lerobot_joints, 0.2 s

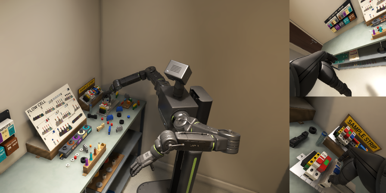R joints 98 92 -120 92 59 -39 51, 444 -587 91, 0 1 -100, 85 -53 0, 26, tips 12 13 104, 12 64 105, 6 38 52, -8 36 47, -18 35 43. L joints 52 121 -41 118 109 -57 8, 362 465 351, 0 0 -100, -100 0 0, 81, tips 13 10 103, 18 -89 104, 3 -90 105, -11 -90 102, -24 -88 86. Torso joints 731. Base. Camera 589 1232 1193, -22 -84 -49, -97 21 8
{"right_j1.pos": 98.1, "right_j2.pos": 92.4, "right_j3.pos": -120.2, "right_j4.pos": 92.1, "right_j5.pos": 58.9, "right_j6.pos": -39.4, "right_j7.pos": 50.8, "right_grip.pos": 32, "right_thumb_x.pos": 11.7, "right_thumb_y.pos": 12.5, "right_thumb_z.pos": 104.1, "right_index_x.pos": 12.0, "right_index_y.pos": 64.4, "right_index_z.pos": 105.2, "right_middle_x.pos": 5.7, "right_middle_y.pos": 38.1, "right_middle_z.pos": 52.3, "right_ring_x.pos": -8.2, "right_ring_y.pos": 36.0, "right_ring_z.pos": 46.9, "right_little_x.pos": -18.4, "right_little_y.pos": 34.9, "right_little_z.pos": 42.8, "left_j1.pos": 51.6, "left_j2.pos": 120.7, "left_j3.pos": -40.6, "left_j4.pos": 118.0, "left_j5.pos": 108.9, "left_j6.pos": -57.3, "left_j7.pos": 7.5, "left_grip.pos": 100, "left_thumb_x.pos": 12.6, "left_thumb_y.pos": 10.3, "left_thumb_z.pos": 103.3, "left_index_x.pos": 17.8, "left_index_y.pos": -89.0, "left_index_z.pos": 104.3, "left_middle_x.pos": 3.3, "left_middle_y.pos": -89.5, "left_middle_z.pos": 105.3, "left_ring_x.pos": -10.6, "left_ring_y.pos": -90.1, "left_ring_z.pos": 102.1, "left_little_x.pos": -23.7, "left_little_y.pos": -87.9, "left_little_z.pos": 85.8, "t1.pos": 731.4, "forward.pos": 0.0, "left.pos": 0.0, "turn_left.pos": 0.0}

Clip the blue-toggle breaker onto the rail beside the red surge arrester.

{"right_j1.pos": 97.8, "right_j2.pos": 91.8, "right_j3.pos": -120.5, "right_j4.pos": 92.6, "right_j5.pos": 57.1, "right_j6.pos": -39.4, "right_j7.pos": 53.9, "right_grip.pos": 14, "right_thumb_x.pos": 12.6, "right_thumb_y.pos": 31.5, "right_thumb_z.pos": 100.4, "right_index_x.pos": 14.3, "right_index_y.pos": 45.4, "right_index_z.pos": 101.2, "right_middle_x.pos": 5.7, "right_middle_y.pos": 37.6, "right_middle_z.pos": 53.0, "right_ring_x.pos": -8.3, "right_ring_y.pos": 35.3, "right_ring_z.pos": 47.6, "right_little_x.pos": -18.1, "right_little_y.pos": 34.9, "right_little_z.pos": 42.8, "left_j1.pos": 51.6, "left_j2.pos": 120.7, "left_j3.pos": -40.6, "left_j4.pos": 118.0, "left_j5.pos": 108.9, "left_j6.pos": -57.3, "left_j7.pos": 7.5, "left_grip.pos": 100, "left_thumb_x.pos": 12.6, "left_thumb_y.pos": 10.3, "left_thumb_z.pos": 103.3, "left_index_x.pos": 17.8, "left_index_y.pos": -89.0, "left_index_z.pos": 104.3, "left_middle_x.pos": 3.3, "left_middle_y.pos": -89.5, "left_middle_z.pos": 105.3, "left_ring_x.pos": -10.6, "left_ring_y.pos": -90.1, "left_ring_z.pos": 102.1, "left_little_x.pos": -23.7, "left_little_y.pos": -87.9, "left_little_z.pos": 85.8, "t1.pos": 731.4, "forward.pos": 0.0, "left.pos": 0.0, "turn_left.pos": 0.0}
